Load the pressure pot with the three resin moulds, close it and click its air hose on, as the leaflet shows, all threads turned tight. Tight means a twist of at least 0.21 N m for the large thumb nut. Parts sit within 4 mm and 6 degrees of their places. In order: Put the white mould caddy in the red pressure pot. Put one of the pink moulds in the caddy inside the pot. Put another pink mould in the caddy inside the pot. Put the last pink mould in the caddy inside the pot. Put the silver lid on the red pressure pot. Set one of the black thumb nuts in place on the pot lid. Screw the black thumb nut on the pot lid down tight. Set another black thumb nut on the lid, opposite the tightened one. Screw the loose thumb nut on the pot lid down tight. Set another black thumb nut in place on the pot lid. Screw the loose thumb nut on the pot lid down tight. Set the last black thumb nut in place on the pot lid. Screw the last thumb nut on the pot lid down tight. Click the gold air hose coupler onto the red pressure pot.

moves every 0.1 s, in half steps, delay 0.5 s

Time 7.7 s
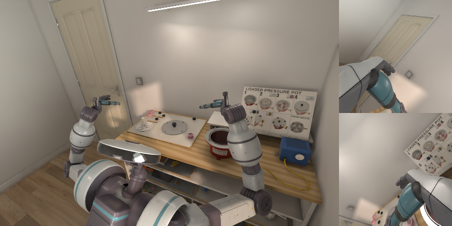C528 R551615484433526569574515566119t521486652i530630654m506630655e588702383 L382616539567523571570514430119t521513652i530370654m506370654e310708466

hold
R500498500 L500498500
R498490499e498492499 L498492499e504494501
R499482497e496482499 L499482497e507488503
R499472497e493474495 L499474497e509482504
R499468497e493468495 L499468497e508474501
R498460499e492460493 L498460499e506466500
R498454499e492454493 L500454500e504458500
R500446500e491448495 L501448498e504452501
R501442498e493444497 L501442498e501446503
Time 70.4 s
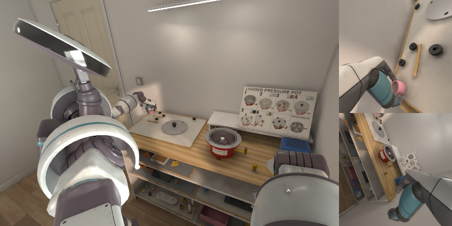C528 R585627340546588495511500599034t521520653i521596655m509554593e498554225 L434695643487593533407500463026t521476653i522412655m509446593e366644518

L508462490500498500500m500500496
L525456469500492500500m500500496
L543464444500488500500m500500496
L562472423500484500500e489534472
L569476415500482500500m500499497e499540470
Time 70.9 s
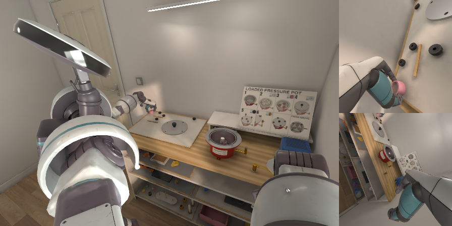C528 R585627340546588495511500599034t521521653i521596655m509554593e498554225 L434695643487593533407500463024t521475653i523414655m509447590e366644518

L575482411500480500500e510542469
L575484411500480500500e517538472
L573484410498480499500m500499498e527538474
L573484410498480499500
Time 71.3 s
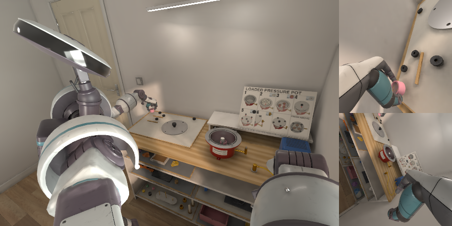C528 R585627340546588495511500599034t521521653i521596655m509554593e498554225 L438688637485593532409500459024t521475653i523414655m509447585e362645516

L573484410500480500500
L573484410500480500500
L573484410499482502500
L573484410499482502500
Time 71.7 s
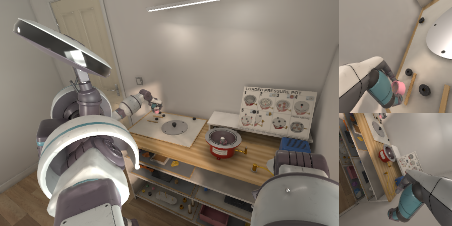C528 R585627340546588495511500599034t521521653i521596655m509554593e498554225 L452684619481593531415500447025t521475653i523414655m509446582e363653510

L573484410499480502500
L573486410498480499500
L575484411500480500500
L575482411499480502500
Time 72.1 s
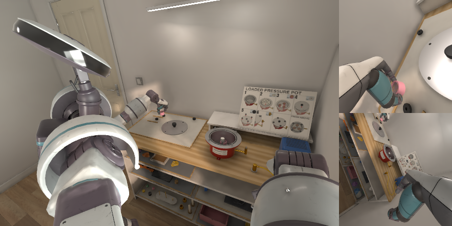C528 R585627340546588495511500599034t521521653i521596655m509554593e498554225 L469680599477593527424501435025t521475653i523414655m509445580e373662504

L573484410499480502500
L573484410499482502500
L573486410499482502500
L573484410500480500500
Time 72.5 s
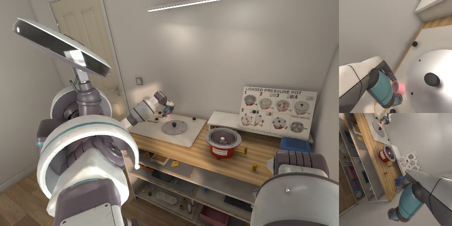C528 R585627340546588495511500599034t521521653i521596655m509554593e498554225 L483677581474594524434500425025t521475653i523414655m509445580e387668500

L573484410500480500500
L573484410499480502500
L573482410499480502500
L571484412500482500500
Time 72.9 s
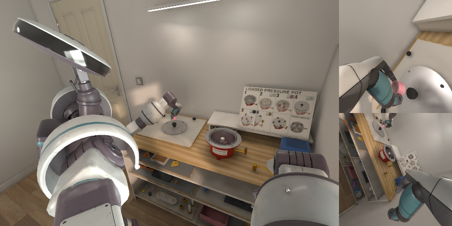C528 R585627340546588495511500599034t521521653i521596655m509554593e498554225 L498674563470593520445500417025t522475653i523414655m509445580e404671495

L563486419500484500500
L557488430500486500500e582502444
L556488434499484502500e597512405
L559490424499484502500e611514369
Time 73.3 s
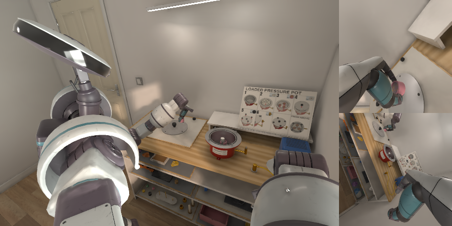C528 R585627340546588495511500599034t521521653i521596655m509554593e498554225 L512670544468593515457500410025t522475653i523414655m509445580e423672488

L567484416499482502500e612502361
L571482412502482501500e605486367
L571484410502482501500e595474376
L571486410502482501500e588464384
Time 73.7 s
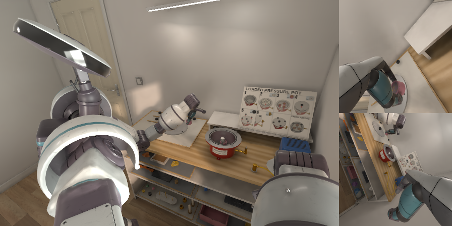C528 R585627340546588495511500599034t521521653i521596655m509554593e498554225 L524668530467594512467500406025t521475653i523414655m509445580e435672481

L571486412501480503500e582456393
L573486410502480501500e576450399
L573490412502482501500e568448406
L565494420502484501500e557448419
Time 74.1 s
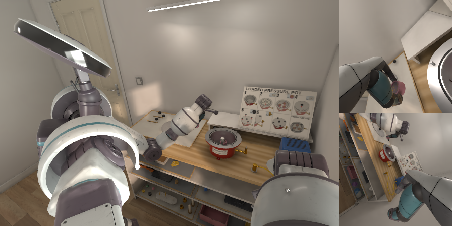C528 R585627340546588495511500599034t521521653i521596655m509554593e498554225 L538665512466594506480499402025t522475653i523414655m509445580e462671449

L552504432502486501500e541458439
L534518457500492500500e519480469
L514530480500496500500e501500492
L503524497
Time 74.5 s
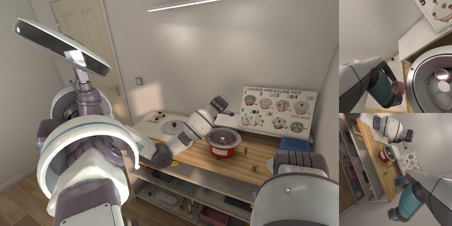C528 R585627340546588495511501599034t521521653i521596655m509554593e498554225 L553662494465594501494499400025t522475653i523414655m509445580e477662428

hold
hold
Lt499493499i501506499
hold
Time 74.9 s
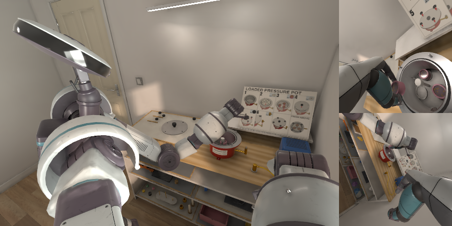C528 R585627340546589495511500599034t521520653i521596655m509554593e498554225 L562664482464593499502500400025t522475653i523414655m509445580e482657420

hold
L499504502
L501516503e494506510
L501532503e488512519
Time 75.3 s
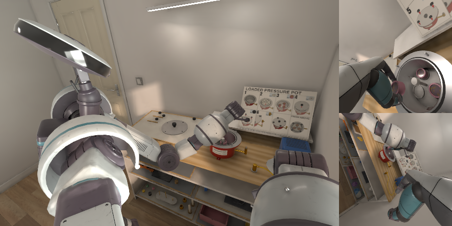C528 R585627341546588495511500599034t521521653i521596655m509554593e498554225 L562666482464593499503500400025t521475653i523414655m509445580e482657421

L503546503e484518524
L501552503e482520523
L500556500e479520526
L500554500e478518528
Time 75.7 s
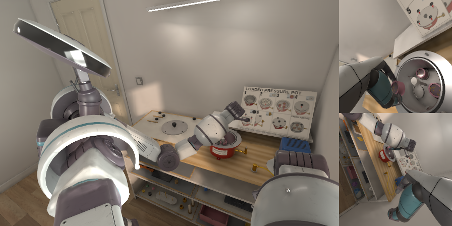C528 R585627340546588495511500599034t521521653i521596655m509554593e498554225 L562666482464593499503500400025t520475653i523414655m509445580e482657421

L500554500e480518529
L500556500t501493499e480518529
L500552500e482516530
L500542500e485512528
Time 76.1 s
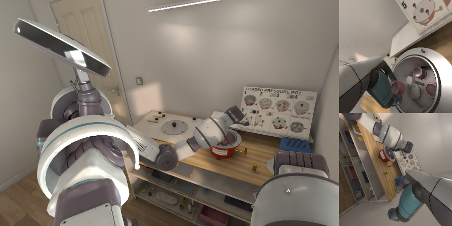C528 R585627340546589495510500599034t521521653i521596655m509554593e498554225 L563675482464593499503500400025t520475653i523414655m509445580e478661426

L500526500e489506517
hold
L500498500
hold
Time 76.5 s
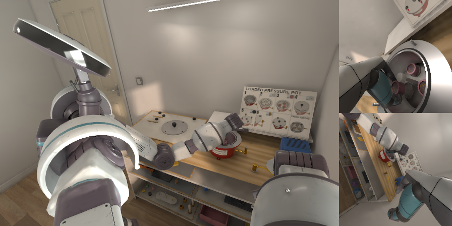C528 R585627340546588495511500599034t521521653i521596655m509554593e498554225 L563687482464593499503500400025t520474653i523414655m509445580e474664432

hold
hold
L501498498
L501500498
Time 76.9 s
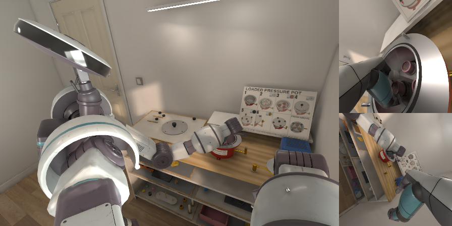C528 R585626341546588495511500599034t521521653i521596655m509554593e498554225 L563691482464593499503500400025t521474653i523414655m509445580e473665434

L501506498
L500510500e496502509
L500512500e496504511
L499510502e496502511
L500510500t502493499e497502507
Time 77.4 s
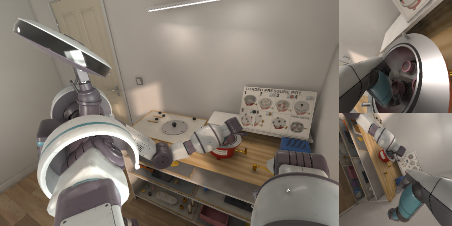C528 R585627340546588495511500599034t521521653i521596655m509554593e498554225 L563691482464593499503500400025t521474653i523414655m509445580e473665434

L500508500e496500509
L500512500e497502507
L500512500e497502507
L500512500e496502509
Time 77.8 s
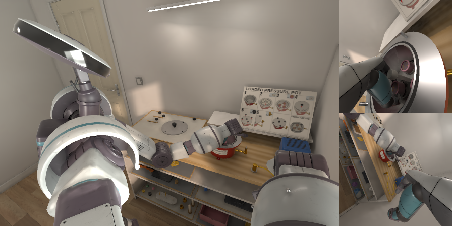C528 R585627340546588495511500599034t521521653i521596655m509554593e498554225 L563693482464593499503500400025t521474653i523414655m509445580e472666435

L500500500e501500498
hold
hold
hold
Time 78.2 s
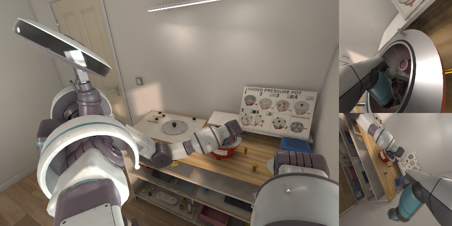C528 R585627340546588495511500599034t521521653i521596655m509554593e498554225 L563695482464593499503500400025t522474653i523413655m509445580e472666437

hold
hold
Lt500495499i500505499
Lt500498500i500502500
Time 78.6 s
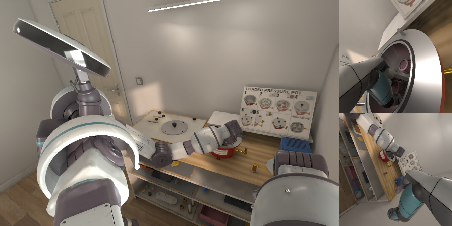C528 R585627340546588495511500599034t521521653i521596655m509554593e498554225 L563695482464593499503500400025t522474653i523413655m509445580e472666437

Lt500501500i500499500
hold
Lt500501500i500499500
Lt500501500i500499500
Lt501503500i500497500
Lt500506500i499492500m500501504
Lt500505500i499493500m500500507
Lt500502500i499496500m500500507
L500496500t500499500m500500507
L498480499m499500506e505498487
L500460500e512494470
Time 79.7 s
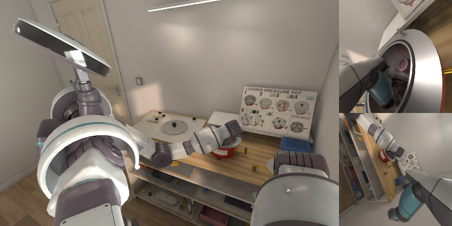C528 R585627340546588495511500599034t521521653i521596655m509554593e498554225 L563695482464593499503500400030t522477653i522410655m509445580e472666437

L501432498e523484453
L501410498m500500501e532476446
L497394503500502500500e533470448
L490396509501504503500e529472460
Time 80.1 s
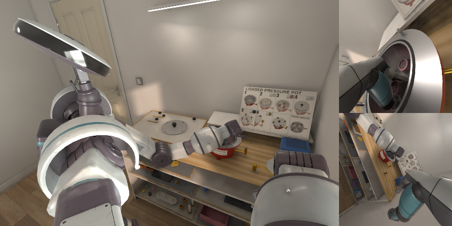C528 R585627340546588495511500599034t521521653i521596655m509554593e498554225 L563695482464593499503500400035t521480653i521404655m509446589e472666436

L478410524501512503500e512488485
L465430536501518503500e492508514
L457460545501520503500e473526537
L455476549501522503500e463532552
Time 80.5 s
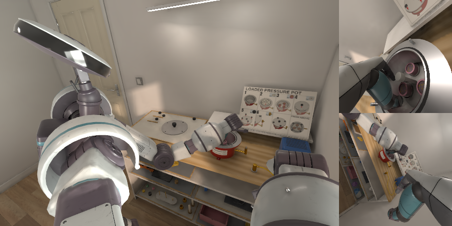C528 R585627340546588495511500599034t521521653i521596655m509554593e498554225 L563682482465594498503499400034t521480653i521404655m508445592e476663429

L450496551500524504500e448540568
L443508557500528504500e433546585
L435514567500532504500e415548609
L428518575500534504500e402546610
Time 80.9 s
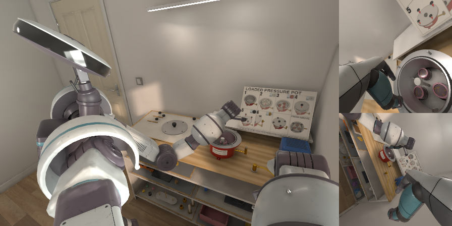C528 R585627340546589495510500599034t521521653i521596655m509554593e498554225 L559665486464593501496499400034t521480653i521404655m508446592e478661425

L422518579501536503500e399542594
L422520579499536502500e395536582
L423520577499536502500e395532571
L424518575501536503500
